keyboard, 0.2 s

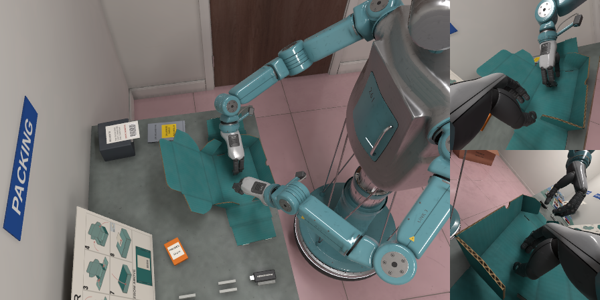R 13 1195 730, -5 100 -2, 20 -1 -98, 33, tips 16 26 123, 21 73 124, 4 75 125. L 60 1116 574, -6 97 24, 90 15 -40, 31, tips 16 -27 123, 21 -70 124, 4 -75 124. Base. Camera 1211, -2 84 55, 100 2 0

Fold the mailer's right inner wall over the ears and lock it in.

R> z7 L> a10 r6 s2 k1 e7 z13 thumb -1 1 0 index 0 -2 0 middle 0 1 0
